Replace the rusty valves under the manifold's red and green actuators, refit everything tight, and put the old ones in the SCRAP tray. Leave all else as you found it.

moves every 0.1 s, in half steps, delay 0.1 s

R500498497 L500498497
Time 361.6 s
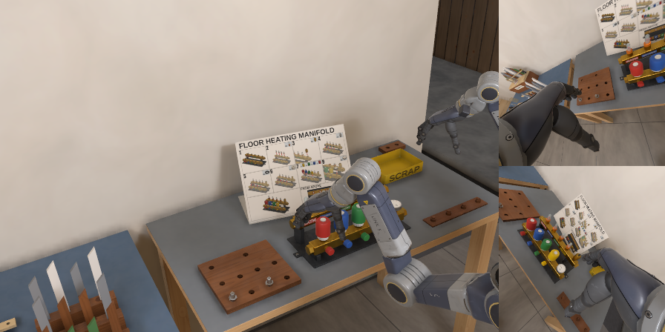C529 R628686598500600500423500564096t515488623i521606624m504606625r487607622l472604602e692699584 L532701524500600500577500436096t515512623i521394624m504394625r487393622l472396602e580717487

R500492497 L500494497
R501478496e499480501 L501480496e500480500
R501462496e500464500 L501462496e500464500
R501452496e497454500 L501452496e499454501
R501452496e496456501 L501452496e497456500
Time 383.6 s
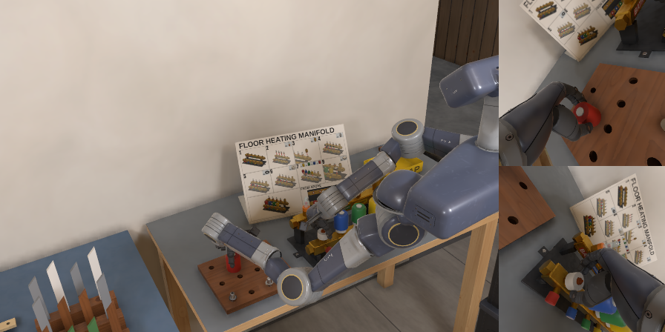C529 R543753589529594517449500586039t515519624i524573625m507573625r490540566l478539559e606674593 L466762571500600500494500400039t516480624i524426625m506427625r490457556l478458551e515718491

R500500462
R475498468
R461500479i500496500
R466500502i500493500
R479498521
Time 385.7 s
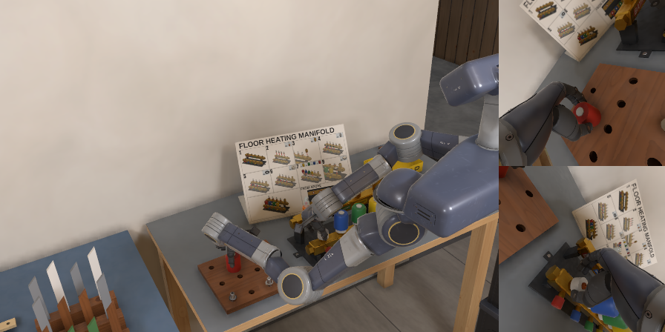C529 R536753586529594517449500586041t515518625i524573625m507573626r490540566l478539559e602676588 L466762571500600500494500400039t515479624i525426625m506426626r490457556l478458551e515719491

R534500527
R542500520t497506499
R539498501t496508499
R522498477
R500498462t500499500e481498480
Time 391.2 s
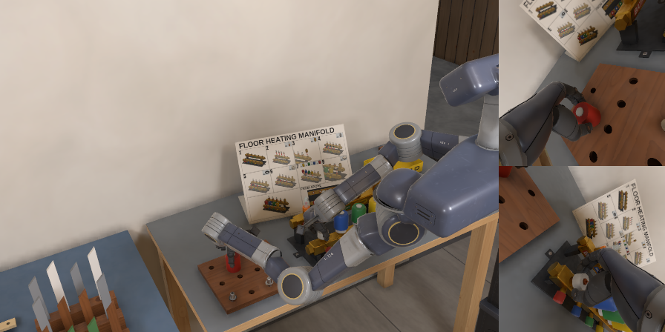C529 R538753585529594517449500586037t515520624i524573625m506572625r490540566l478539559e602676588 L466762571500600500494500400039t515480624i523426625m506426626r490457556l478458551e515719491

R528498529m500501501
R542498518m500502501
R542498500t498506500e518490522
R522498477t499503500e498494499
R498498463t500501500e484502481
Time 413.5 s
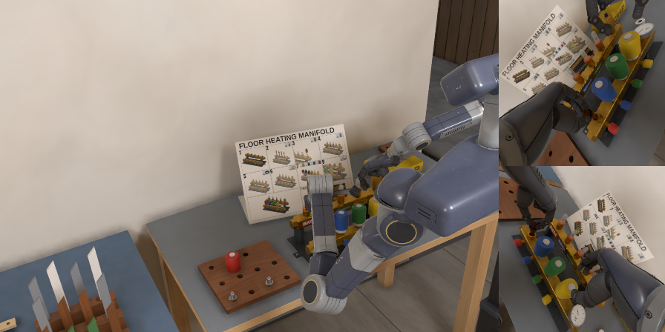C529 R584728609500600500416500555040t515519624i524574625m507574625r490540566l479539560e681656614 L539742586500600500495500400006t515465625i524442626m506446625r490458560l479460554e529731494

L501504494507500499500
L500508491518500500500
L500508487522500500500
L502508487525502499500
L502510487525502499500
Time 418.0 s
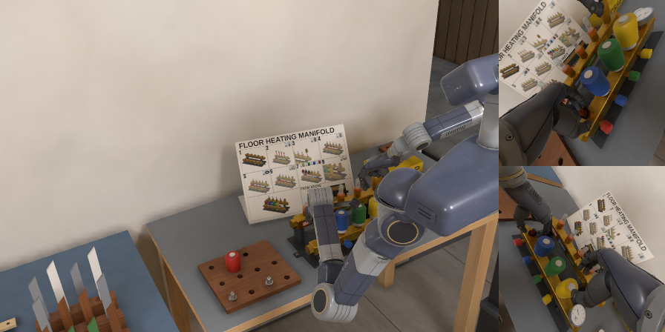C529 R585728609500600500416500555040t515519624i524574625m507574625r490540566l479539560e681656614 L540753585500600499495499400028t515475624i523432626m506432625r490460566l479460559e535735490

Lt500495500i500507500m500505500
Lt500495500i500502499m500505500
Lt500501500m500505500
Lt500497499i500505499m500501499
Lt501493498i499506499m500502498r500500497l500500498
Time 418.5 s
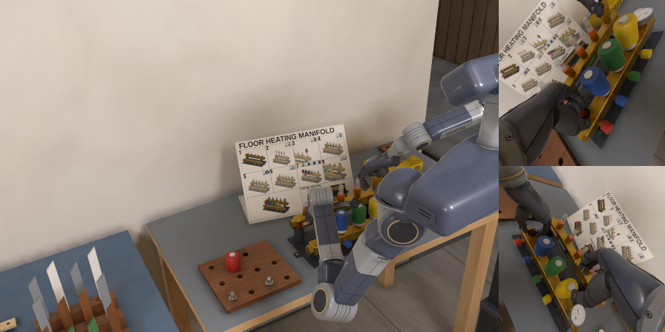C529 R585728609500600500416500555040t515519624i524574625m507574625r490540566l479539560e681656614 L540753586500600500495500400019t515471625i524437626m506438626r490460566l479460559e535735490

Lt501493498m500501498
Li499504499r500500497l500500497
Lr500500497
L499496497t500495499m500502500l500500498
L499492497502500501500r500499498l500499498
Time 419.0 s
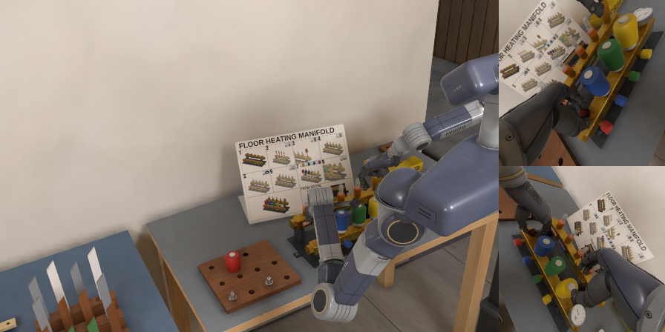C529 R585728609500600500416500555040t515519624i524574625m507574625r490540566l479539560e681656614 L540753585500600499495499400017t515469624i524438626m506437625r490460562l479460556e535734490

L499486497i499505499r500499498
L501484498
Lt501494499r500499498
L501496498l500500499
hold
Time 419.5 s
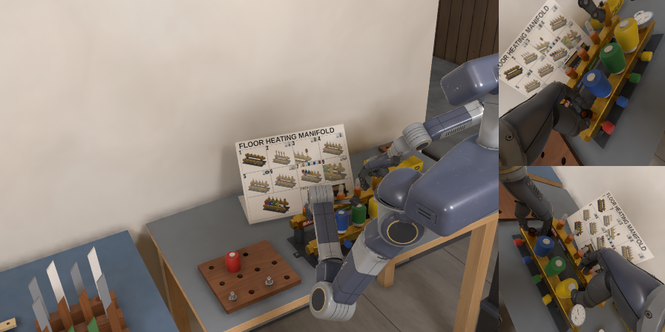C529 R585728609500600500416500555040t515519624i524574625m507574625r490540566l479539560e681656614 L540750585500600500495500400017t515470624i524439626m506437625r490458559l478459554e534734490

Lm500503499
Rt500504500i500495500m500496500 L501496498
L501488498t501493498
Ri500495500m500496500 L499478497r500499499
Rt500503500 L495474493l501500499
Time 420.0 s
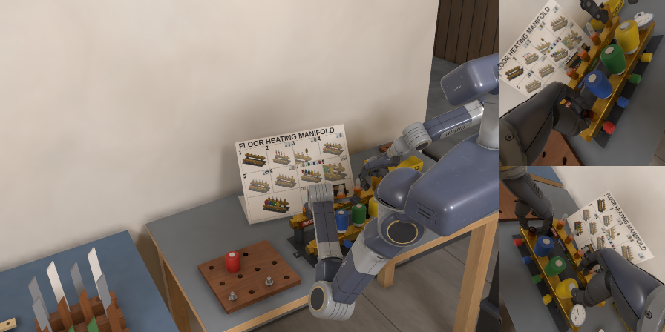C529 R585728609500600500416500555033t515522624i524570625m507570625r490540566l479539560e681656614 L540749585500600500495500400017t515470624i524439626m506438625r490458559l478459553e534734491

R497498496t500503500m500498500 L486474487e479488499
R482494487t500504500i500497500m500498500l500500499 L474478481t500495499m500502500
R462490477t500501500i500499500m500499500l501500500 L462484473r500501501l500500501
R440490467t500506499i500497499m500497499r500500499l500500499e430500513 L452490466m500502499
R426494460t499500500i500501500m500501500r500500501l500500501e406504511 L447494462t501495499
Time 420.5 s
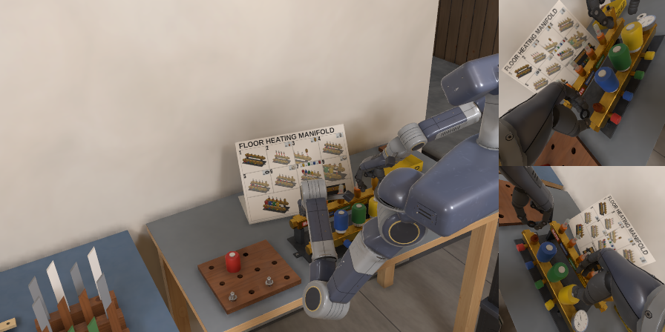C529 R579727606500600500416500555027t516526624i524567625m506568625r490540566l479539559e676656615 L533743581500600500495500400017t515470624i524439626m506438626r490458558l479459553e530732489

R417496456e397510506 L444494460
R414498452e398508500 L443496462
R414502452e398510491 L444498460
R418510454r500500499l501500499e400520486 L444498460
R421522456e406524479 L444500460
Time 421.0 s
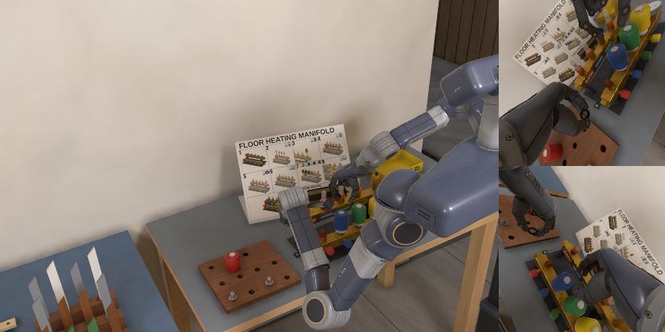C529 R556727594500600500416500555027t515526624i524568625m507569625r490540567l478539560e649658615 L517742571500600500495500400017t515470625i524439626m506438625r490459559l479459554e530732482

R428536461e416532477 L446500461
R446552470e435538478 L446502461
R467562480 L445500463e488490483
R486558491 L447502463
R497542496 L447500463
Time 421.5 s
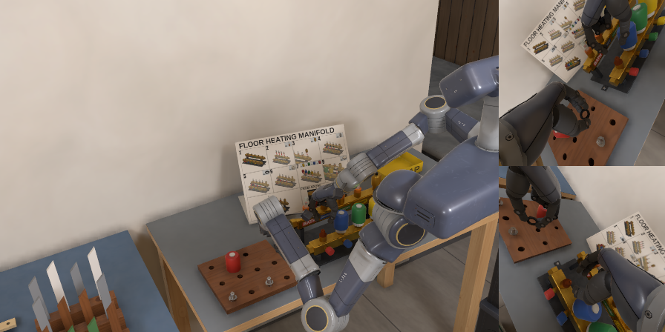C529 R540741586500600500416500555027t515526624i524568625m507569625r490540566l479539559e628667610 L499743559500600500495500400017t515470625i524439626m506438625r490459559l479459554e528729475

R504526500 L447504462
L446504461500502500500
L446506461
L446508461
L446510461
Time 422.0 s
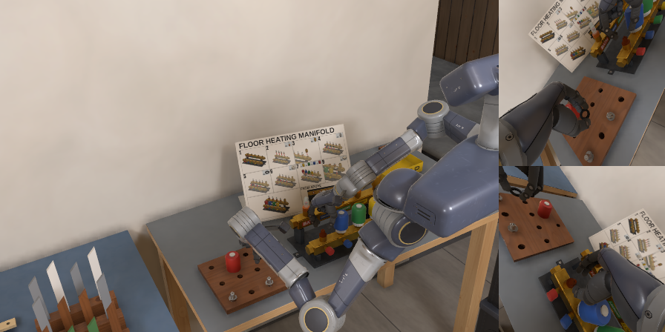C529 R540745586500600500416500555027t515526624i524568625m507569625r490540566l479539559e628670610 L486744550500600500494501400017t515470625i524439626m506438625r490459559l479459554e526727472

L447512462e484482488
L448516464e484482488
L448520464
L456526468
L462528473
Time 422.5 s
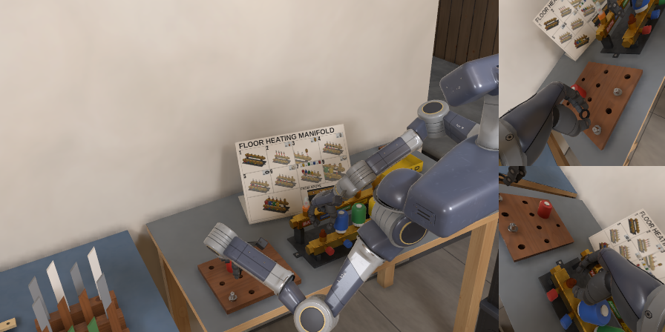C529 R540745586500600500416500555027t515526624i524568625m507569625r490540566l479539559e628670610 L469750539500600500494500400017t515470625i524439626m506438625r490459559l479459554e522723469

L476532482
L488532488
L496528494
L501518498
L503508499
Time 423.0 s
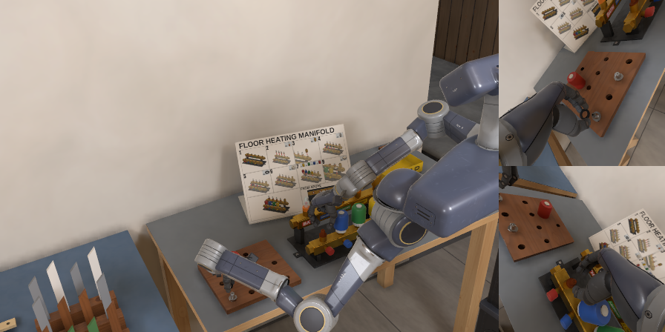C529 R540745586500600500416500555027t515526624i524568625m507569625r490540566l479539559e628670610 L465758536500600500494500400017t515470625i524439626m506438625r490459559l479459554e522723469

L503502499
hold
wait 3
L504496502
R504498500 L505494503
hold
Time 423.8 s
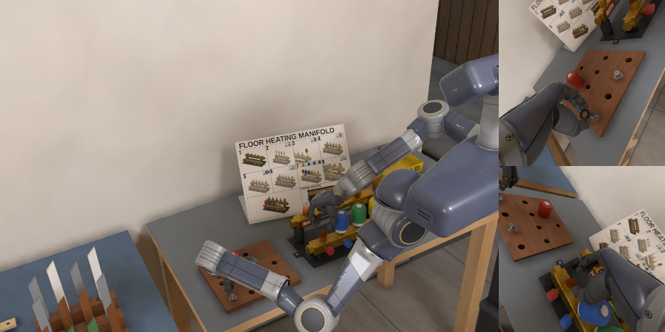C529 R540745586500600500416500555027t515526624i524568625m507569625r490540566l479539559e628670610 L465759536500600500494500400017t515470625i524439626m506438625r490459559l479459554e523724470

hold
R503502499 L504502497
R504520497 L509512495
R505538498 L513522495500498500500
R504542500 L512524499
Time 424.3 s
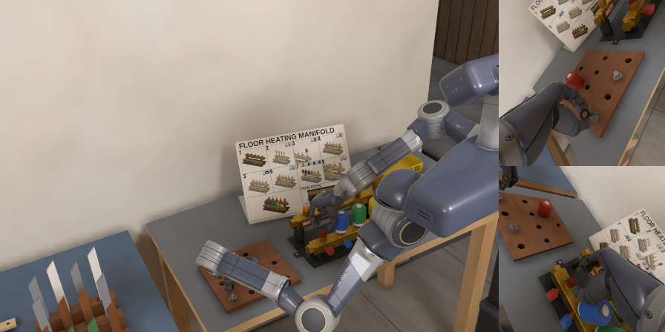C529 R540747586500600500416500555027t515526624i524568625m507569625r490540566l479539559e628671610 L466760536500600500494500400017t515470625i524439626m506438625r490459559l479459554e524724470

R504536500 L507520499
R503520499500500500500 L504514500
R503506499 L503512499
L503512499
L503512499
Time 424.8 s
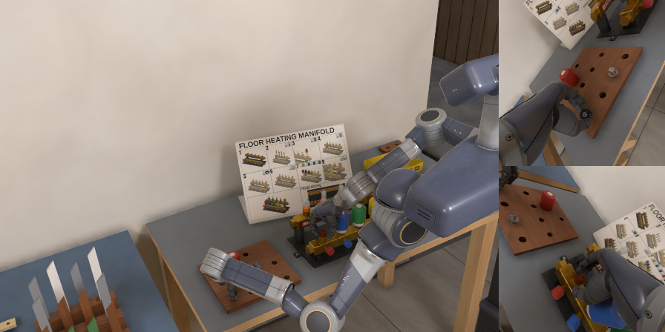C529 R540754586500600500416500555027t515526624i524568625m507569625r490540566l479539559e627676609 L467765536500600500495500400017t515470625i524439626m506438625r490459559l479459554e526726470

L503512499
L503512499
hold
hold
Lt501493498
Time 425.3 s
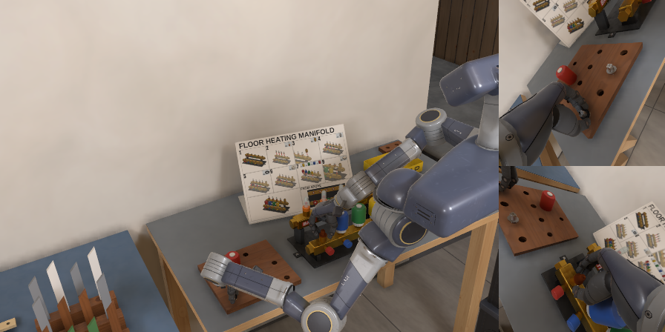C529 R540754586500600500416500555027t515526624i524568625m507569625r490540566l479539559e627676609 L467768536500600500495500400017t515470625i524439626m506438625r490459559l479459554e527727470

hold
Rt500503500i500496500m500497500 Lt501495499i500503499m500501500
Rt500504500m500496500 Lt500499500i500501500
Ri500495500m500496500 Lt500501500i500499500m500499500
Rt500503500i500499500m500496500 Lt500502500i499498500m500498500
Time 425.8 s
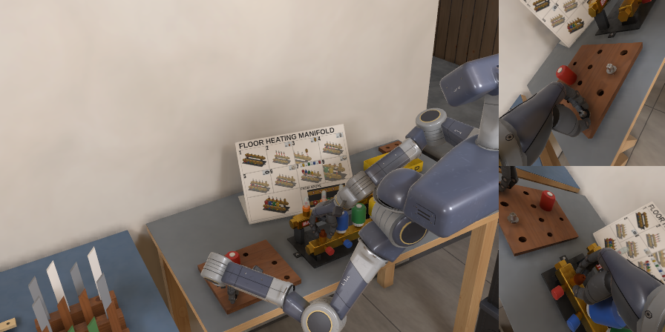C529 R540754586500600500416500555023t515528624i524565625m507566625r490540566l479539559e627676609 L467768536500600500495500400018t515470624i524439626m506437625r490459559l479459554e527727470

Rt500498500m500496500 Lt500503500i499497500m500496500
Rt500499500i500498500m499500500 Lt500504500i500496500m500496500
Rt501505499i499496499m500499499 Li500494500m500497500r500500502l500501502
Rt501509498i499494498m500497498r500500497l500500498 Lt500501500i500496499m500498500r500500503l500502503
Rt501505499i499496499m500498499 Lr500500504
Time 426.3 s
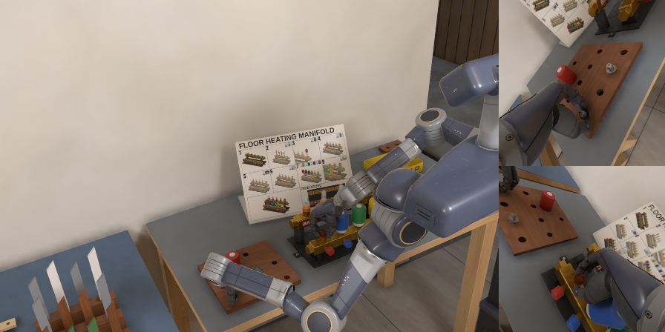C529 R540754586500600500416500555019t515529624i524564626m506564625r490540566l479539559e627676609 L467769536500600500495500400028t515475624i523432626m506433625r490459560l478460555e527727470

Rt500504499r500500497l501500497 Ll501501503
R503496499t501506499i499495499m500497500r500500497 L503494499
R503486499t501507498i499494498m500497499l501501497 L503478499r499500502e489490495
R503472499r500500497e503478504 L503460499499500502500l500500501
R504448500l500500498e501464503 L502452501
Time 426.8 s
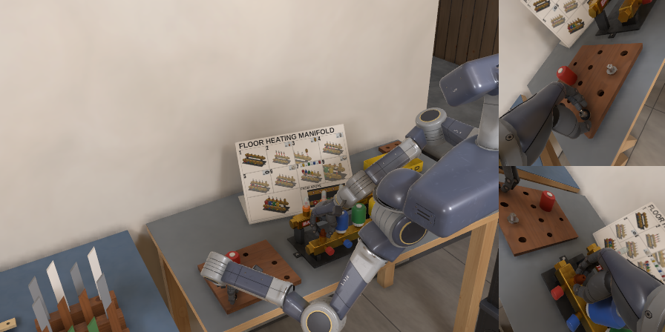C529 R540753586500600500416500555018t515530624i523563626m506563625r490540561l479539555e628676609 L467767536500600500495500400029t515475625i523431625m506432625r490459564l479462558e526727470

R504426500i500495499r500501497l500500498e508456506 L502456501r500501501l500499501
R507408508500502500500t501508498e516448508 L502472501e493490501
R514400518500504500500e524444509 Le493498501
R526404534502508501500t501509498i499494498m500497499r500501498l500501499e539446512 Lr500500501
R538418551504510502500t501510498m500496499e551452513
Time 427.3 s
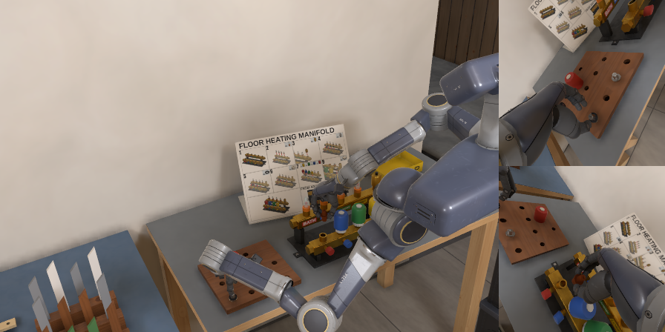C529 R542733588500600500417500556018t515530624i524563626m506563624r490541558l479540553e631663611 L467759536500600500495500400029t515475625i523431625m506432625r490460566l479461559e524724469

R547444569504510502500t501512497i499493498r500501499l500501499e563468517
R554466581503508499500r499502499l500501499e574480517
R560484588502508501500t502511497e575488514
R562496589502510501500i498493498
R560500588504510502500
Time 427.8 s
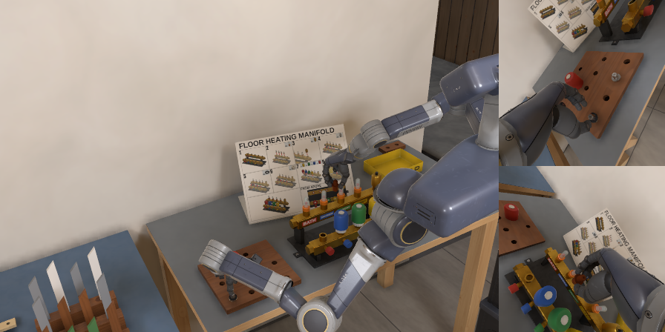C529 R554719607499600503422497563017t514531624i525563625m506562625r490543556l478541551e649654615 L467759536500600500495500400029t515475625i523431625m506432625r490459566l479461560e524724469

R561502587504510500500e564504504
R560504588504510500500e562500501
R562504589504510502500e561504498
R562506589504510502500e557508496
R560506588504510502500e551512496
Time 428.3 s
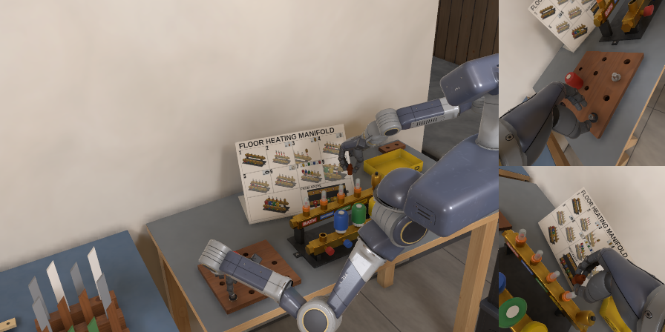C529 R570720632499600506429495570017t514530624i524563625m506562625r490543556l478541551e668655616 L467759536500600500495500400029t515475625i523431625m506432625r490459566l479461560e524724469

R560508588504510502500e545512495
R560510588504510502500e538510494
R561512587504510502500e531514495
R559512586504510502500e529522496
R558514588504510502500e521522497
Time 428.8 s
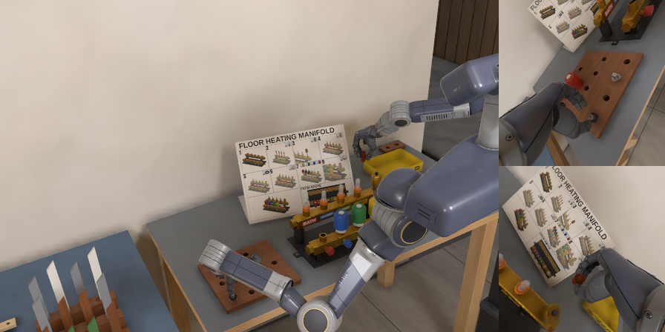C529 R586723656498600509435492576017t514530624i524563625m506562625r490543556l478541551e680658614 L467759536500600500495500400029t515475625i523431625m506432625r490459566l479461560e524724469

R558518588504510502500e514520498
R559524586504510502500
R558528583504510502500
R556532582504510500500
R554538581504510500500e489536504
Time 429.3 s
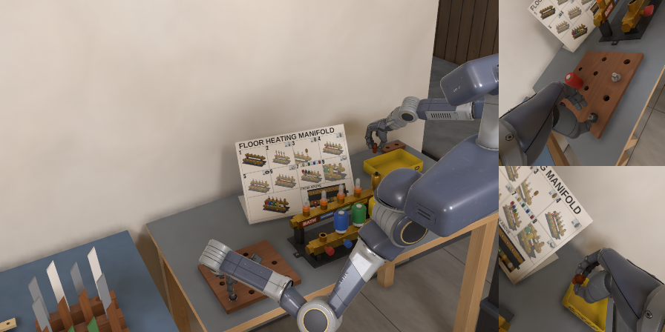C529 R602729680498599512443489581017t514530624i524563625m506562625r490543556l478541551e685665613 L467759536500600500495500400029t515475625i523431625m506432625r490459566l479461560e524724469

R551546578504510502500e482540505
R548556572504510502500e475548506
R539568557504510502500e472554502
R530574543506510501500e469556501
R517568526t503511497e469548501
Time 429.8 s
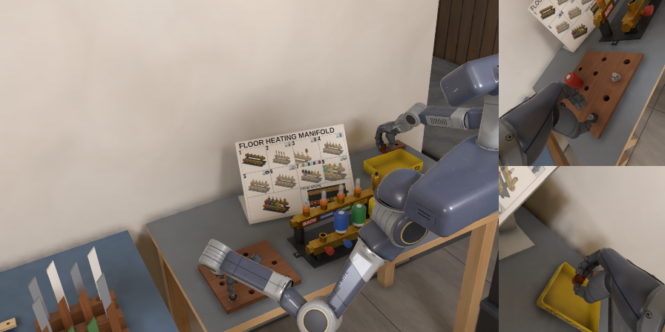C529 R615744701499599514451487586017t514530624i524563625m506562625r490543556l478541551e681677614 L467758537500600500495500400029t515475625i523431625m506432625r490459566l479461560e524724469

R506554510502504501500e474536499
R502528501502504501500
hold
hold
hold
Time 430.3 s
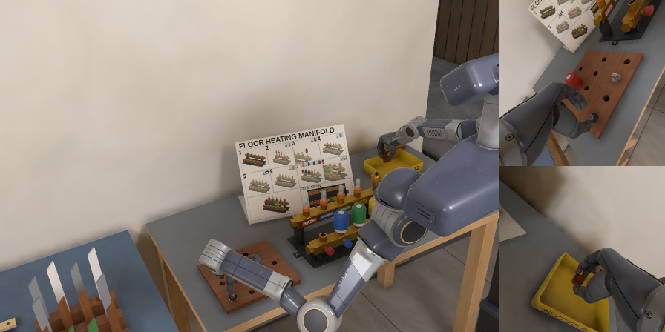C529 R618756705499599517454485588017t515530624i524563625m506562625r490543556l478541551e676685614 L467759537500600500495500400029t515475625i523431625m506432625r490459566l479461560e524724469

hold
hold
R499498497 L501500498
R498498495 L499500497
hold
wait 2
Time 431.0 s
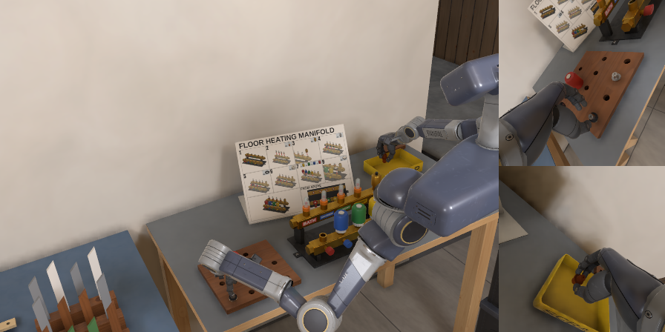C529 R617756704499599517454485588017t515530624i524563625m506562625r490543556l478541551e676685614 L467759536500600500495500400029t515475625i523431625m506432625r490459566l479461560e524724469

Lt500501500i500498501
Lt500509501i499489502m499509494
R501498498 Lt500522502i496476502m499519478
Lt501531500i496470499m499523461
Lt501528497i494476496m499513460
Lm500505476
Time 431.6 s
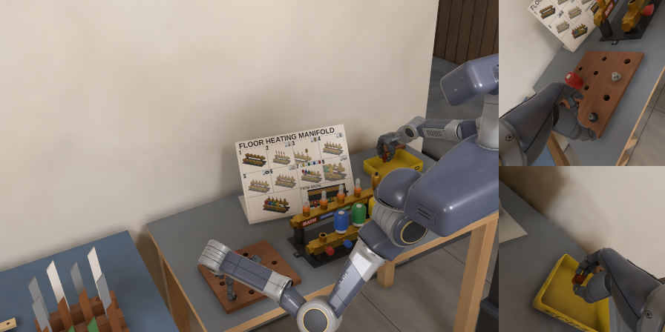C529 R617756704499599517455485588017t515530624i524563625m506562625r490543556l478541551e676685614 L467759536500600500495500400063t515505625i519399626m505456586r490459566l479461560e524724469

Lt500507498i496495498m501502492
Lm501500496
Rt501511497
R504508497 L501504498t500492501i500508501
R503526499 L502514496t500489502i500511502
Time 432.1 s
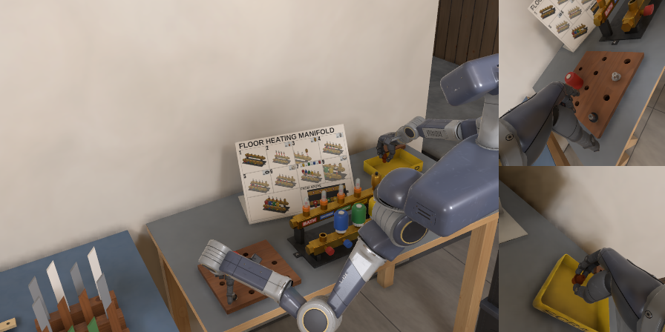C529 R617756704499599517454485588017t515530624i524563625m506562625r490543556l478541551e676685614 L467759536500600500495500400072t515512623i515395624m506456575r490459566l479461560e524724469

R503542499 L502522496500502500500t500485501i500512501
R503548499500498500500 L501522498t500488500i500513500
R501544498 L501522498t500490500i500512500
R502536496 L501520498500500500500t500489500i500512500
R502524496 L501514498t500488500i500512500
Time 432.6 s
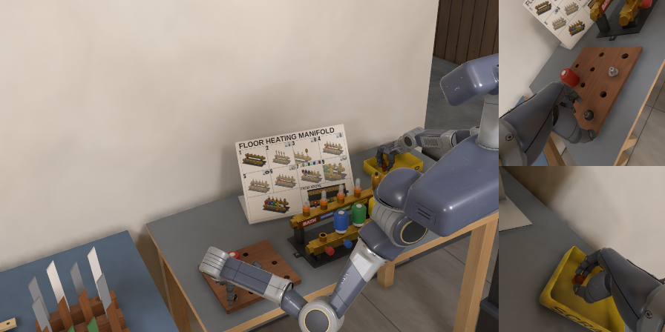C529 R617768705499599516454485587017t515530624i524563625m506562625r490543556l478541551e672692613 L467765536500600500494500400042t515492625i515416625m506456575r490459566l479461560e525725469

L503506499t500490500i500512500
L503502499t500491500i500512500
Lt500491500i500505500
Lt500491500i500506500
Lt500497499i500506499m500500499r500500499
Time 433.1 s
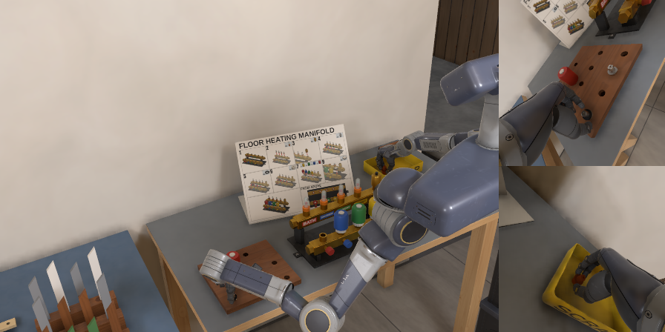C529 R617770705499599516454485587017t515530624i524563625m506562625r490543556l478541551e670695612 L467766536500600500494500400016t515475625i515432626m506456574r490459566l479461560e526726470

Lt500497500i500503500m500500499r500501500
Rt501509498i499495499m500497499 Lt500496499i500503499
Rt500503500i500498500m500499500 Lt500498500i500502500m500500501
Rt500499500i500501500m500501500 Lt500496500i500504500
Rt500498500i500502500m500502500 Lt500497500r500499500
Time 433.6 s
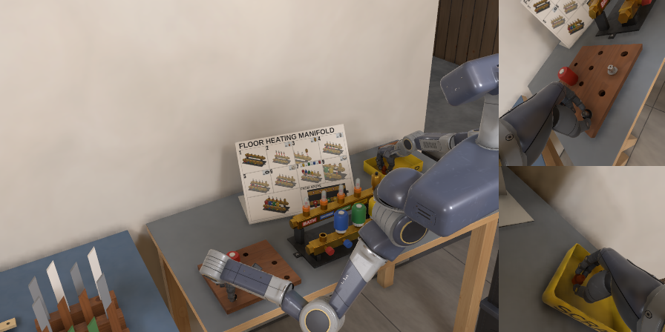C529 R617770705499599516454485587019t515530624i524564626m506562625r490543556l478541551e670695612 L467766536500600500494500400010t515471624i516437625m506457574r490460566l479461560e526726470

Rt500497500i500503500m500503500 Lt499496500i500504500
Rt500496500i500504500m500504500 Lt499496500i500504500
Rt500492500i500509500m500509500r500498504l500500503 Lt500496500i501505500
Rm500508500r500499504l500499503 Lt500498500i500499500
Rm500506500r500498507l501498506 Lt501496499i501504499m500500499r500500499
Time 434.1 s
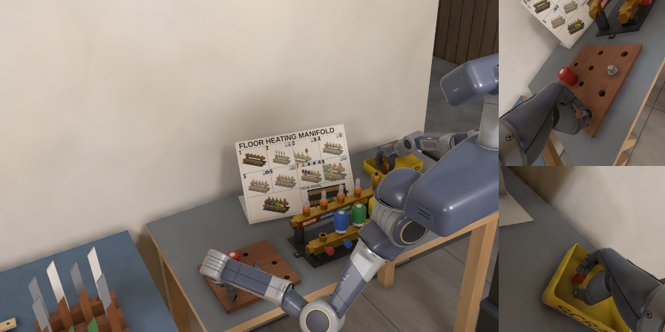C529 R617770705499599516454485587033t515523624i524572626m506570625r490542558l478541553e670695612 L467766536500600500494500400004t515467625i516441626m506456575r490460566l479461560e526726470

Rl500499503 Lt501492498i501509497m500500497r500500497l500500497
Rr500500503l500500503 Ll501500497
Rr500500502l500500502 Lt500491497i501510497m500500497r500500497
R502496496r500500502 Lt501491497m500500497r500500497l501499498
R502478496 Lm500500497l500500498
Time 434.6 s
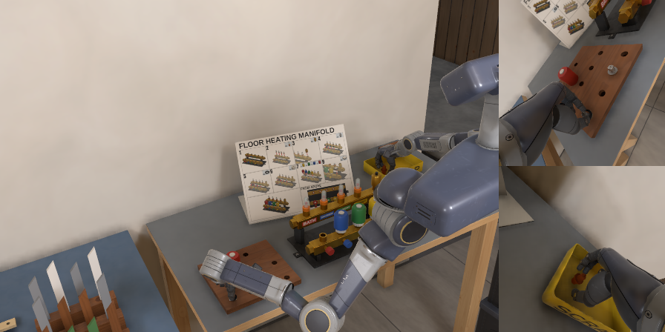C529 R617770705499599516454485587040t515520624i524575626m506574625r490541564l478540558e670695612 L467766536500600500494500400002t515466624i516441626m506456571r490460563l479460557e526726470

R502458496r500500501l501500501e516470508 Lm500500497r500500497l500500498
R503454493500498500500r500500501e521468508 Lm500500497l500500498
R505460485497494501500e525474503 Lm500500497r500499497l500499498
R511470463496488500500
R518480440495484497500l500499501 Lm500500497r500499498l500499498
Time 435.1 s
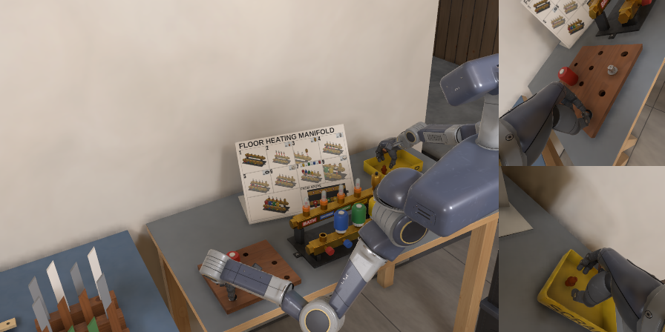C529 R618760703498599516451486586040t515520624i524575626m506574625r490540566l479540559e676688613 L467766536500600500494500400002t515466624i516442626m506456566r490459559l478459553e526726470

R524486423495480497500
R525490410492476498500
R528494405492474498500e572492470 Lm500499498r500499499l500499499
R526496404490474497500e567488466
R527500402490474497500e558496466
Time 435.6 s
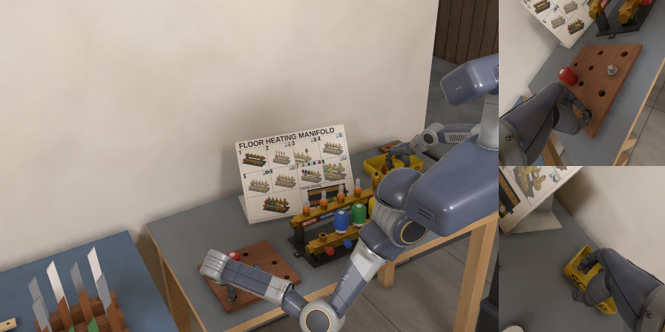C529 R624758680498600510434491575040t515520624i524575626m506574625r490540566l478539560e696684607 L467766536500600500494500400003t515466624i516442626m506455563r490458557l478458551e526726470

R526504404490474497500e553504463 Lr499499499
R525508410490474497500e547508462
R522512417492476498500e538508467
R517518437494480499500e525510474
R511520459496486498500e511514485
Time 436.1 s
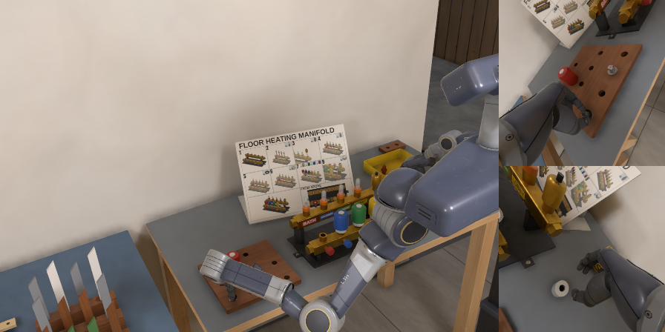C529 R631760656499600502419498558040t515520624i524575626m506574625r490540566l478539560e711684597 L467766536500600500494500400003t515466624i516442626m506455563r489457556l478458551e526726470

R505514480496494498500t500499500
hold
hold
R501498498
R502502496 L501494498
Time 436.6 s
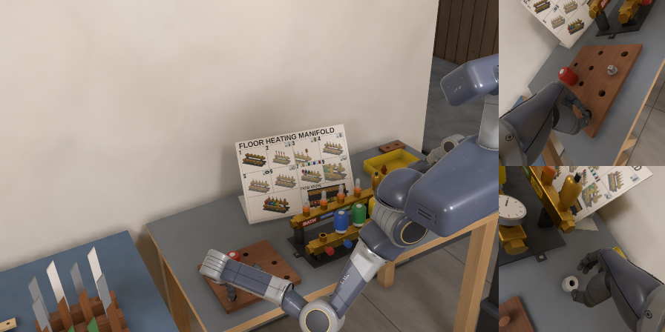C529 R631762653500600500416500555040t514519624i524575626m506574625r490540566l478539560e712686595 L467766536500600500494500400003t515466624i516442626m506455563r489457556l478458551e526726470

R504522497 L501474498
R504542500 L504448500503500499500
R503548499 L514424507504500500500
R503542499 L530412516507500499500
R503524499 L551416529509500500500e501498494
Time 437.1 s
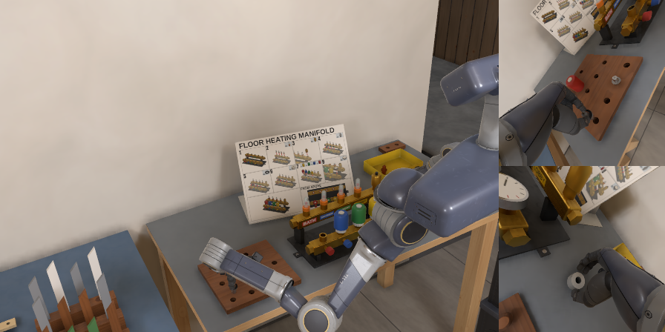C529 R632771653500600500416500555040t514519624i524575626m506574625r490540566l478539560e711691594 L469754538500600502494502400003t515466624i516442626m506455563r489457556l478458551e524725469

L568430539509500500500
L579446549509500500500
L583460553508500497500
L589470556508500497500
L589478556510500498500e525522517
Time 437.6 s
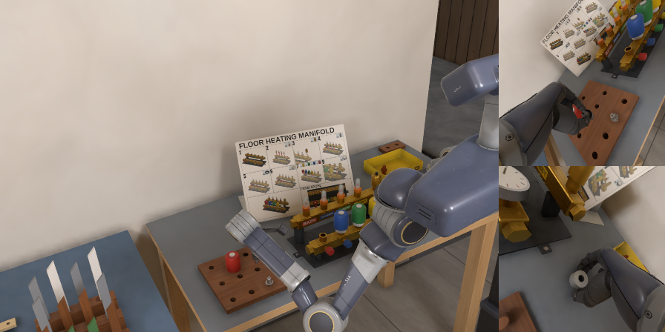C529 R632773653500600500416500555040t514519624i524575626m506574625r490540566l478539560e710693594 L491738552500599511494511401003t515466624i516442626m506455563r489457556l478458551e529729471

L590484557510500498500e527522517
L590488557509500500500e528522520
L590492557509500500500e531522524
R499500497500498500500 L590494557510500498500e531522524
L592498557510500498500e531520524
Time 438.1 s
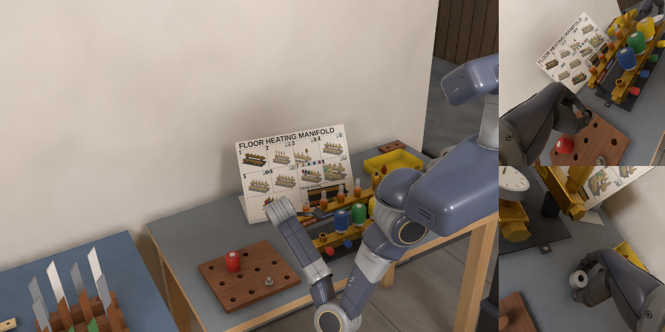C529 R632773653500600500416500555040t514519624i524575626m506574625r490540566l478539560e710693594 L513735566501598518495518402003t515466624i516442626m506455563r489457556l478458551e535734475

L590502557509500500500e531520524
L588506553509500500500e531518524
L581510550509500500500e530516521
L561518536
L538526523
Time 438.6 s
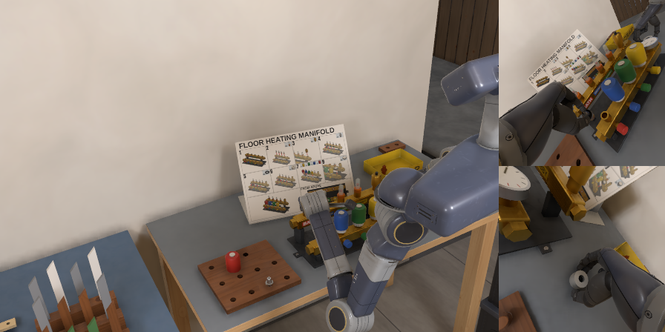C529 R632773653500600500416500554040t514519624i524575626m506574625r490540566l478539560e710693594 L536737582501597525495525403003t515466624i516442626m506455563r489457556l478458551e544739482

L518536509
L504540500
L501526498
L499508497
hold
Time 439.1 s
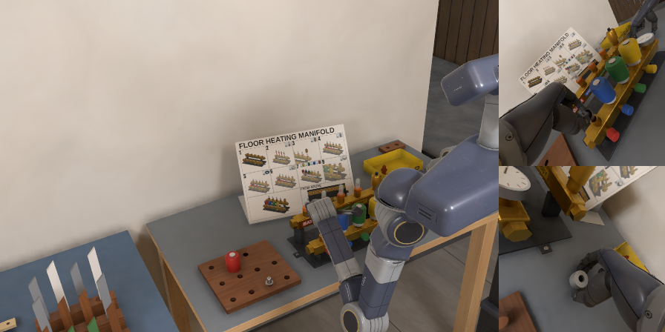C529 R632773653500600500416500554040t514519624i524575626m506574625r490540566l478539560e710693594 L540745584501597526495526404003t515466624i516442626m506455563r489457556l478458551e553742482

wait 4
L498498495
hold
hold
L499500497
hold
L499502497
L500506500
